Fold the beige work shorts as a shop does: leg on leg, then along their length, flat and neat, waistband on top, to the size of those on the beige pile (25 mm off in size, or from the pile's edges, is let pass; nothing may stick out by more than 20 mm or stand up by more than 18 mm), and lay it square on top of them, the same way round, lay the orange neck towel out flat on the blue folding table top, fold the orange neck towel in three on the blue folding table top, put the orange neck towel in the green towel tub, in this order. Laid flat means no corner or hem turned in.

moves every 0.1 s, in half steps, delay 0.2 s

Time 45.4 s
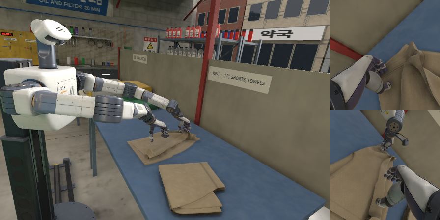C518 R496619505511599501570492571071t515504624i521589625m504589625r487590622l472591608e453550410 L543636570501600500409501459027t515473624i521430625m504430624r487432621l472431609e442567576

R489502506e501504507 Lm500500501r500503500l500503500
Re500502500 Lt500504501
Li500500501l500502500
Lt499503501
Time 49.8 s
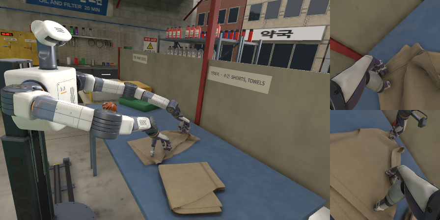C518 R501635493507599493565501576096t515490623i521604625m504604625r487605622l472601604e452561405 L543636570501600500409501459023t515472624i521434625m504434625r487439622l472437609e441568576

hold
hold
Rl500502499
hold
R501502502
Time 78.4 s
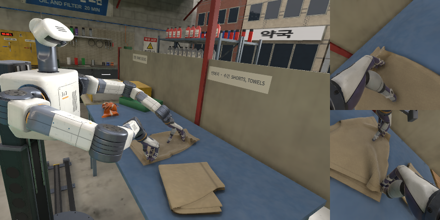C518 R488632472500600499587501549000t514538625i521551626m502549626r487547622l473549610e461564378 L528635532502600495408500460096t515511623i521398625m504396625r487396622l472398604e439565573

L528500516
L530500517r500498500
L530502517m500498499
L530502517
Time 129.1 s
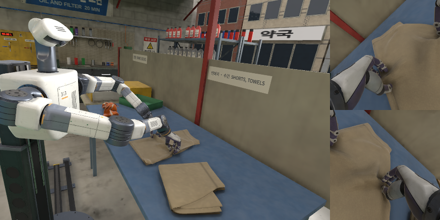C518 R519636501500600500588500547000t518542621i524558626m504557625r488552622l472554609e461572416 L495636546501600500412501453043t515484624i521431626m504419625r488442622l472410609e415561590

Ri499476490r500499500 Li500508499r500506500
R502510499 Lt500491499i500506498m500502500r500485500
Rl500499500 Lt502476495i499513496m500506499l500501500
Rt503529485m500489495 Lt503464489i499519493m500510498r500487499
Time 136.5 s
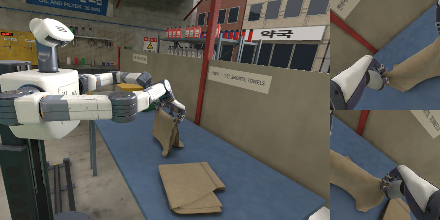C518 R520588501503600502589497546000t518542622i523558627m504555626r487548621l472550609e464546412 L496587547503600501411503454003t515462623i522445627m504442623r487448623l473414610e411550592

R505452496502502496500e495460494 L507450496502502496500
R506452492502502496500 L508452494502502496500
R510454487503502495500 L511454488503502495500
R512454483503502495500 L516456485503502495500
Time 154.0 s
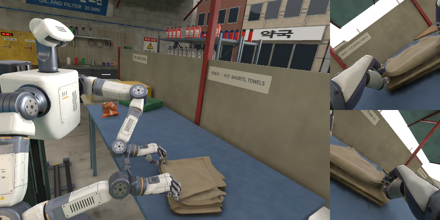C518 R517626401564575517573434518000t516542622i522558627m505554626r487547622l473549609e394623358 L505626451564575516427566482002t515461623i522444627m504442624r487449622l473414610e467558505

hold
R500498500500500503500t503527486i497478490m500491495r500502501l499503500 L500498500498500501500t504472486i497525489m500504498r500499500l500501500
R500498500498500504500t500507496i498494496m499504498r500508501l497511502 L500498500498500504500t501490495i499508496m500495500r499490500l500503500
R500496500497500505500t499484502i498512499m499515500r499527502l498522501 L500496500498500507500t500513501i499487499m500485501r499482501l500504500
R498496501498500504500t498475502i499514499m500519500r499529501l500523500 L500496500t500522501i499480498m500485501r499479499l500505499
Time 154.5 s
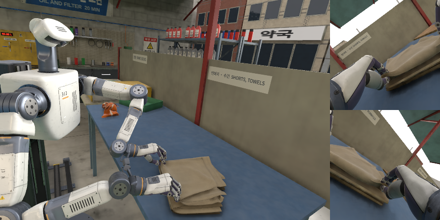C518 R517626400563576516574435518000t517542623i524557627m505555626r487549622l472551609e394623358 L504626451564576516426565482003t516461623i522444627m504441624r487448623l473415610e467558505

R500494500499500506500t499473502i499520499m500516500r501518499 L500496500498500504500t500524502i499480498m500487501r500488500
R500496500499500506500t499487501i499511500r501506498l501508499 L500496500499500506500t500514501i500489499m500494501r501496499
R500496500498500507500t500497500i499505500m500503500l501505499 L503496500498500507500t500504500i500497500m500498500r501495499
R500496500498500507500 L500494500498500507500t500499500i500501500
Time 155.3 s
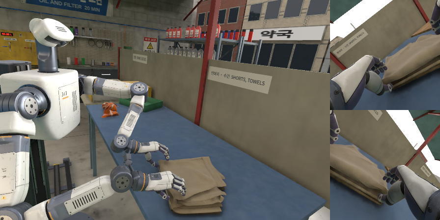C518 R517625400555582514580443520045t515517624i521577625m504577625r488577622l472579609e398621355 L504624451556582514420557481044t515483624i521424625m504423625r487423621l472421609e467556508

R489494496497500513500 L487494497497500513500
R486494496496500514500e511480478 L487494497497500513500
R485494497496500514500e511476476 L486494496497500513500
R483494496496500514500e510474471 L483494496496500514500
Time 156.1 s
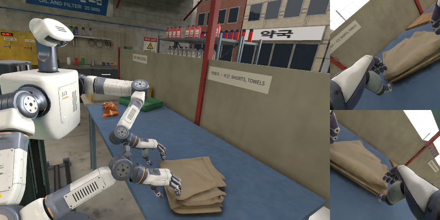C518 R511623399539591510589459522045t515517624i521577625m504576625r488577622l472579609e403612346 L498622449540591510412542478044t515483624i521424625m504423625r487423621l472421609e467553513

R494486499496500517500 L496486498496500517500
R497478500496500517500e537468485 L497480500494500518500
R500468500495500519500e543456480 L500470500495500519500
R500464500495500519500e547458488 L500462500495500519500
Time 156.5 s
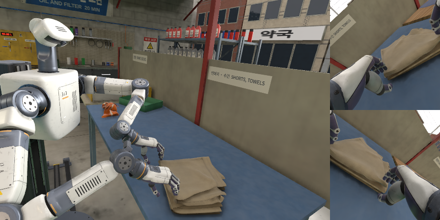C518 R508621398529595508593470523044t515517624i521577625m504576625r488577622l472579609e406608343 L495620449530595507408531477044t515483624i521424625m504423625r487423621l472421609e467551515

R502460499495500519500 L502458499495500519500
R503462500495500519500 L501462502496500517500
R506460501496500514500 L507462502496500514500
R510464502498498510500 L511464504498500510500
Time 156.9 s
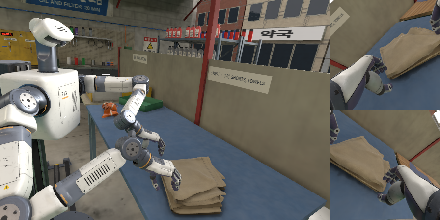C518 R508614398517598504596483523044t515517624i521577625m504576625r488577622l472579609e415601340 L495613449517598504404518477044t515483624i521424625m504423625r487423621l472421609e467547520

R517466504499498508500 L517466504499500508500
R522466505499500508500 L521466503499500508500
R529464507498500507500 L529466507496500508500
R534464511496500508500 L534466511496500508500
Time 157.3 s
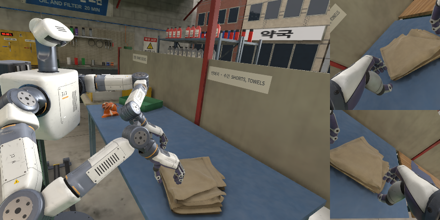C518 R509608398510599503596489524044t515517624i521577625m504576625r488577622l472579609e423596342 L496607449511599503403511476044t515483624i521424625m504423625r487423621l472421609e466543523

R540464511496500508500e554480534 L540464511498500507500
R544464513498500507500 L544464510498500507500
R549466512498500507500 L549466512498500507500
R549468512498500507500 L549466512498500507500
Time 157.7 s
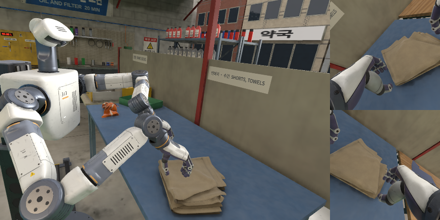C518 R517599400504600501597496524044t515517624i521577625m504576625r488577622l472579609e433592347 L504599451504600501403505476044t515483624i521424625m504423625r487423621l472421609e465539526

R532478507e531470516 L533478509
hold
R502498499
L497498497500500500500
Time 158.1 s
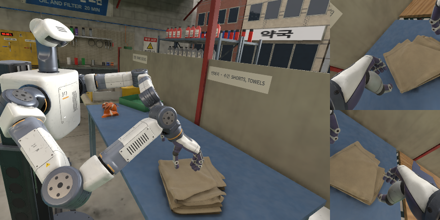C518 R524594402500600500597500524044t515517624i521577625m504576625r488577622l472579609e442586353 L512594453500600500403500476044t515483624i521424625m504423625r487423621l472421609e465537527

hold
hold
hold
R511502501500502500500 L518504506
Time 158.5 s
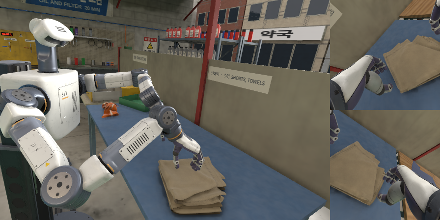C518 R524594402500600500597500524044t515517624i521577625m504576625r488577622l472579609e442585353 L511594453500600500403500476044t515483624i521424625m504423625r487423621l472421609e465537527

R524506504 L536508512
R536510506503504500500 L554512518
R540512508e517486514 L559514519497500500500
R543514509503504500500e517478512 L562516519
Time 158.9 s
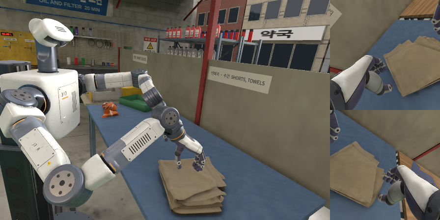C518 R527595403500600500597500523044t515517624i521577625m504576625r488577622l472579609e444585354 L516594454500600500403500476044t515483624i521424625m504423625r487423621l472421609e465538527

R543516509503504500500 L563516520496500498500
R545520507503506500500 L567520522
R546524506502506499500 L569522524
R548524508502506499500 L566524521497500497500
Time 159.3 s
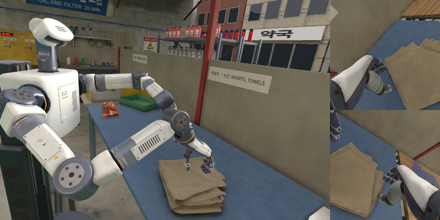C518 R536598404499600503598500521044t515517624i521577625m504576625r488577622l472579609e447582357 L528598458500600498403500476044t515483624i521424625m504423625r487423621l472421609e465541527

R545526507503506500500e519490526 L565526519
R540530508503506500500e516486520 L559528519496500498500
R538530505503506500500e516486520 L554530518
R532532505503506500500 L547532516496498498500
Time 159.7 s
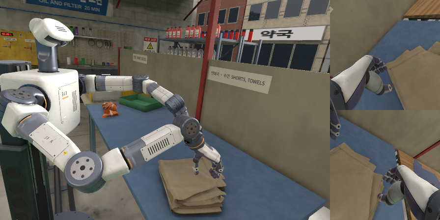C518 R545603406499600504599500517044t515517624i521577625m504576625r488577622l472579609e451580363 L542603462501600497403500476044t515483624i521424625m504423625r487423621l472421609e466545525

R529532504503506497500 L540532514
R524534504502506499500 L530532509
R518536500503506500500 L524532507499500498500
R514534501 L517534504
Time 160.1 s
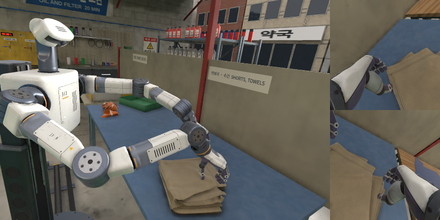C518 R552609407499600506599500513044t515517624i521577625m504576625r488577622l472579609e454579367 L551609465501600494403500476044t515483624i521424625m504423625r487423621l472421609e467550521

R511538501 L514534504499500498500
R508536501 L511534504
R508538501 L509534505
R506534501 L508530504
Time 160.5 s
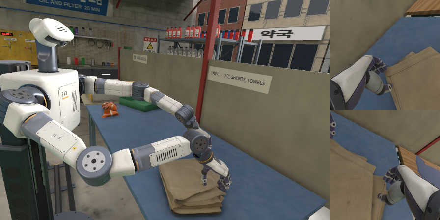C518 R554617407499600507599500511044t515517624i521577625m504576625r488577622l472579609e455580371 L554616466502600494403500476044t515483624i521424625m504423625r487423621l472421609e467554518

R506534501 L506530501
R503530500 L503526500
R502524499e500498497 L500522500
R500514500 L500514500
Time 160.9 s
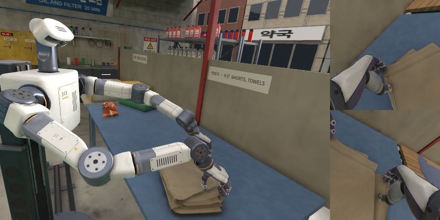C518 R556624407499600507599500511044t515517624i521577625m504576625r488577622l472579609e455582373 L556622466502600494403500476044t515483624i521424625m504423625r487423621l472421609e467558516

L500506500
hold
hold
hold
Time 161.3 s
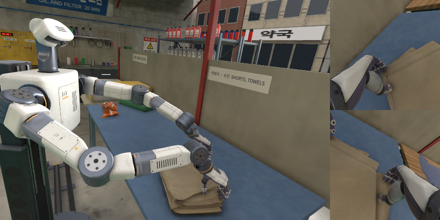C518 R556626407499600507599500511044t515517624i521577625m504576625r488577622l472579609e455582372 L556624466502600494403500476044t515483624i521424625m504423625r487423621l472421609e467560515

R500504500 L500504500
R500508500 L500506500
R500512500 L500510500
R500510500 L502510499
R500510500 L502512499
R500510503 L500510500
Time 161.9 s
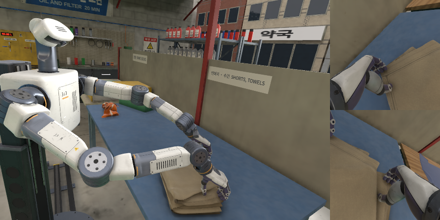C518 R556627407499600507599500511044t515517624i521577625m504576625r488577622l472579609e454582373 L556625466502600494403500476044t515483624i521424625m504423625r487423621l472421609e467560515

R500512503 L499510498
Ri500499500 L500510497
R500512500 L502512499
L502512499
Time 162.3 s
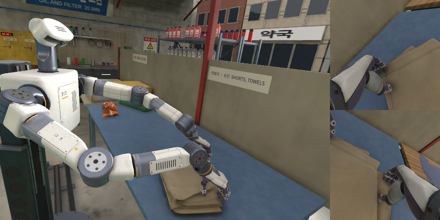C518 R556628407500600507599500510044t515517624i521577625m504576625r488577622l472579609e454583373 L556627466502600494403500476044t515483624i521424625m504423625r487423621l472421609e467561514

Ri501500500 Lm500500501
L502512499
R501514502 Li500500501
hold
Lt499499500m501500501
Rm500501501
Rt501501500i500499501
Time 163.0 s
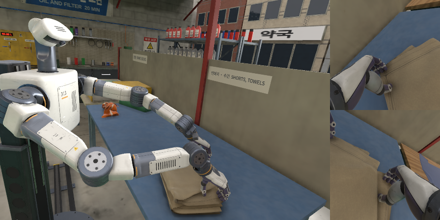C518 R556628407500600507599500510044t515517624i521576625m504576625r488577622l472579609e454583373 L556628466503600494403501476044t515483624i521424626m504424625r487423621l472421609e467562513

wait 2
Li501500499
R501510502 L502508499
R500502500 L502498499
R500494500i500500499 L502488499i500499500
R500484500 L502478499
R499476498 L499470498
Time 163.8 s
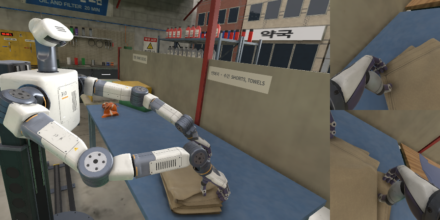C518 R556628407499600507599500510044t515517624i521576626m504576626r488577622l472579609e454583373 L556627466502600494403501475043t515482624i522424625m504424626r487423621l472421609e467562514

R497470497 L499464498501500502500t501500500i499500500m499500499
R496468495m500500499 L497464497
R496468495 L496468495
R496466493498502501500t500499500 L493472495
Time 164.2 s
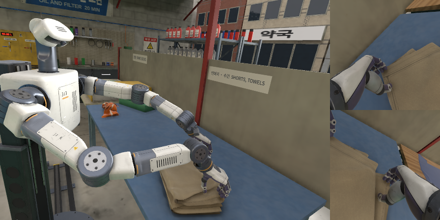C518 R555623407499600507599500510044t515518624i521576625m504577626r488577622l472579609e454581371 L556621466501600494403500476043t515482624i521423625m504424625r487423621l472421609e467559515

R495464491498504501500 L492474494
R492460484497506500500 L483476486
R488460473497508500500 L471476477
R488458463497510500500 L456476466501502502500
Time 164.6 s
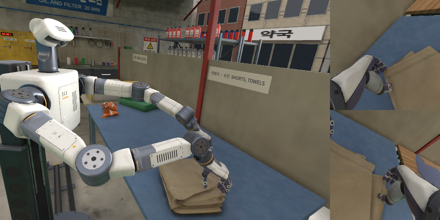C518 R554617405499600506600501509044t515517624i521576625m504577625r488577622l472579609e455579369 L554616464501600494403500476043t515482624i521423625m504424625r487423621l472421609e467555516

R485456453496512501500 L443478456
R481456446496512501500 L434478448
R479458440496512501500e484490464 L429480445
R480460434496512501500 L425484440
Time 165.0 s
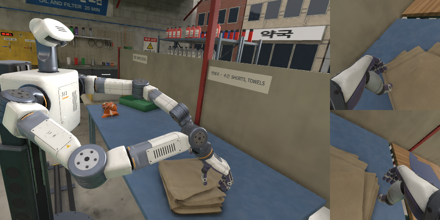C518 R552608397499600504600501501044t515517624i521576625m504577625r488577622l472579609e453576363 L545611457501600495403500476043t515482624i521423625m504424625r487423621l472421609e467551518

R480464434496510501500 L426488439
R481468436497510500500 L432492442
R482474440497510500500 L440496446
R482478443497510500500 L450500448
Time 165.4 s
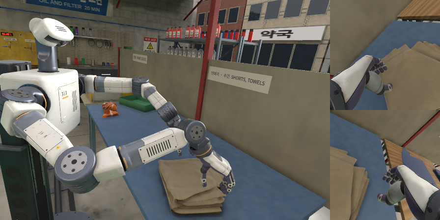C518 R547600384499600501600501494044t515517624i521576625m504577625r488577622l472579609e450573356 L530608446501600495403500476043t515482624i521423625m504424625r487423621l472421609e467548517

R483480444498508501500 L455504449498500501500
R484482449500506500500 L458508449
R485484450500506500500 L463510448
R485488450500506500500 L468512451
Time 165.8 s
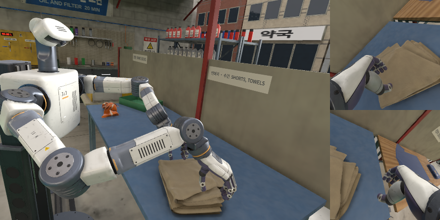C518 R544596374500600500599500488044t515517624i521576625m504577625r488577622l472579609e446571349 L521608437501600495403500476043t515482624i521423625m504424625r487423621l472421609e467547511

R486488452500506500500 L471514452e498520460
R488490453500506500500e486500483 L472518453e497534461
R487492456500506500500 L474518456e495542465
R488496460 L477518459e493544467
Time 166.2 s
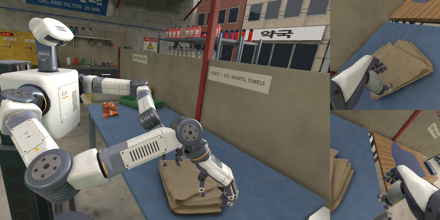C518 R541593364500600500599500484044t515517624i521576625m504577625r488577622l472579609e442569344 L514610427501600494403499476043t515482624i521423625m504424625r487423621l472421609e467549503

R489494465500504500500 L481516461e492538465
R491498466498504501500 L484518464
R490498469500504500500 L487516469
R494500477500504500500 L489514478
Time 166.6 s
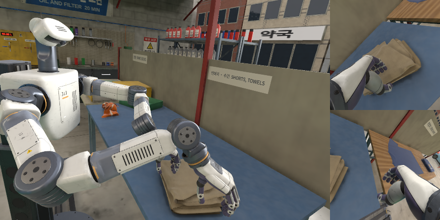C518 R539592356500600500598500480044t515517624i521576625m504577625r488577622l472579609e439569341 L509614417500600494403499476043t515482624i521423625m504424625r487423621l472421609e466557496

R495500488 L495506488
hold
hold
hold
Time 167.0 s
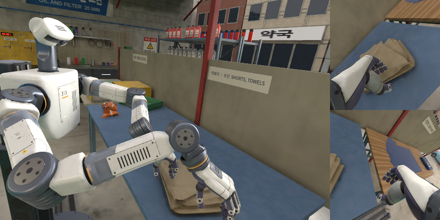C518 R537592351500600500598500478044t515517624i521576625m504577625r488577622l472579609e437569339 L507616413500600494403499476043t515482624i521423625m504424625r487423621l472421609e464559492

L498514501
L498530501502498499500e496530498
L498540501e493546495
L499538498
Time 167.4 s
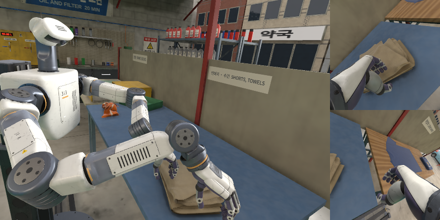C518 R537592352500600500598500478044t515517624i521576625m504577625r488577622l472579609e437569339 L507617414501600494403499476043t515482624i521423625m504424625r487423621l472421609e464559492

L500522500
R500500500 L500510500
hold
hold
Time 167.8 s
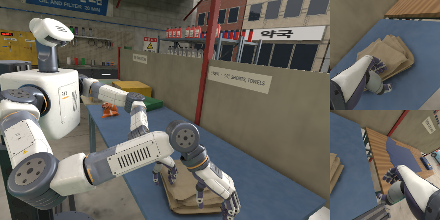C518 R537592352500600500598500478044t515517624i521576625m504577625r488577622l472579609e437569339 L507623414501600495403500475043t515482624i521423625m504424625r487423621l472421609e463566491

hold
L500502500
L500504500
L500506500
L500508500
L500508500
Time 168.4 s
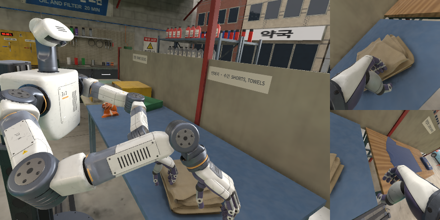C518 R537592352500600500598500478044t515517624i521576625m504577625r488577622l472579609e437569339 L507624414501600495403500475043t515482624i521423625m504424625r487423621l472421609e463566491

L500508500
L500508500
hold
Li501500501m501499501
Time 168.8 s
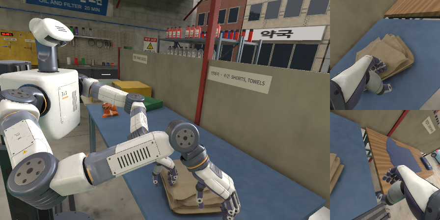C518 R537592352500600500598500478044t515517624i521576625m504577625r488577622l472579609e437569339 L507625414501600495403500475043t515482624i521424625m504424625r487423621l472421609e463567491

hold
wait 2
L500484500r501500501
L500464503
L497456515
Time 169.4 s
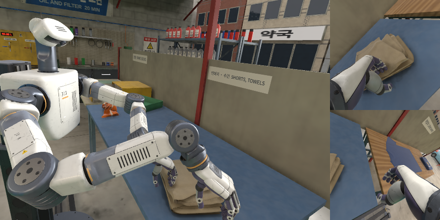C518 R537592352500600500598500478044t515517624i521576625m504577625r488577622l472579609e437569339 L507626414502600495403500475043t515482624i522424626m505424625r487423621l472421609e463567491

L493464532m499500500
L487476557r499500499
L482490576
L482506579
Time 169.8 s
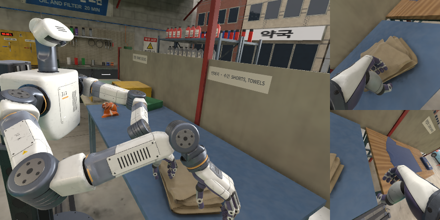C518 R537592351500600500598500478044t515517624i521576625m504577625r488577622l472579609e437569339 L506618418501600495403500475043t515482624i522424626m504423626r488423622l472421609e465563495

L484518565
L489532537e498522538
L494538515
L497530503
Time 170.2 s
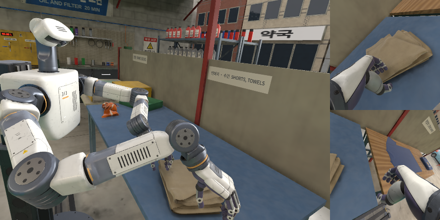C518 R537592352500600500598500478044t515517624i521576625m504577625r488577622l472579609e437569339 L503619432502600495403500475043t515482624i522424626m504423626r487423621l472421609e466562510

hold
hold
hold
L500502500
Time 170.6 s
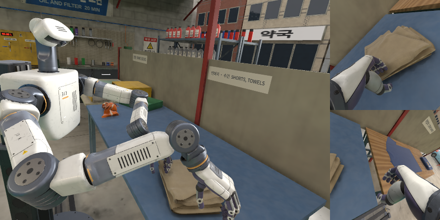C518 R537592352500600500598500478044t515517624i521576625m504577625r488577622l472579609e437569339 L502624433501600495403500475043t515482624i522424626m504423626r487423621l472421609e466566512

L502504499
L500508500
L500508500
L500508500
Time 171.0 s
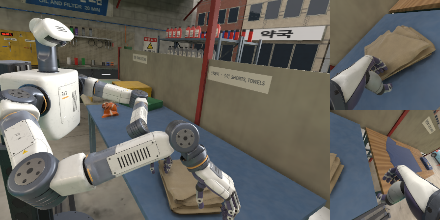C518 R537592352500600500598500478044t515517624i521576625m504577625r488577622l472579609e437569339 L503624433501600495403500475043t515482624i522424626m504423626r487423621l472421609e466566512

L500508500
L500508500i499500499
L500508500
L500508500
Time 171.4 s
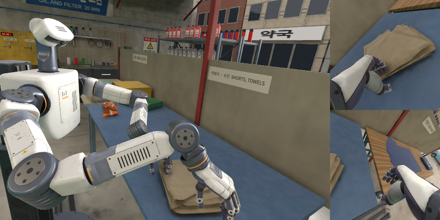C518 R537592352500600500598500478044t515517624i521576625m504577625r488577622l472579609e437569339 L502626433501600495403500475044t515482624i522424626m504423626r487423621l472421609e466567511

Lm501501499
hold
hold
L496478501
L493454504501502502500
